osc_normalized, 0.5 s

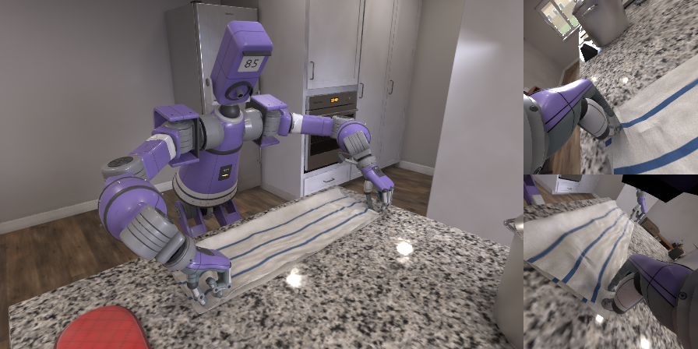R 562 -362 16, 4 0 -100, -1 100 0, 9, tips 15 30 124, 15 65 126, 7 44 75, -10 40 66. L 548 250 16, 1 0 -100, -100 0 -1, 10, tips 15 -29 124, 15 -63 125, 6 -44 74, -10 -40 66. Camera 1047 -598 476, -74 57 -34, 62 79 -2

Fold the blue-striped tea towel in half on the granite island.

[0.000, -0.025, 0.034, 0.000, 0.000, 0.000, 0.78, 0.004, -0.010, -0.003, 0.000, 0.000, 0.000, 0.000, 0.000, 0.000, 0.000, 0.000, 0.000, -0.003, 0.059, 0.036, 0.000, 0.000, 0.000, 0.78, 0.000, 0.000, 0.000, -0.003, -0.012, 0.007, 0.000, 0.000, 0.000, 0.000, 0.000, 0.000]
